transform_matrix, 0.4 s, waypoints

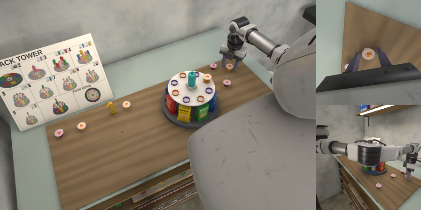R 753 -344 34, 1 0 -100, -87 -50 -1, 49. Base. Camera 82 297 862, 58 -22 -78, -42 -91 -6
matrix: 0.501 -0.866 0.008 0.753 -0.866 -0.501 0.002 -0.344 0.002 -0.008 -1.000 0.034; gripper: 0.049
base: 0.000 0.000 0.000

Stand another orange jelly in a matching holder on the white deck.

matrix: 0.501 -0.866 0.008 0.752 -0.866 -0.501 0.002 -0.344 0.002 -0.008 -1.000 0.038; gripper: 0.033
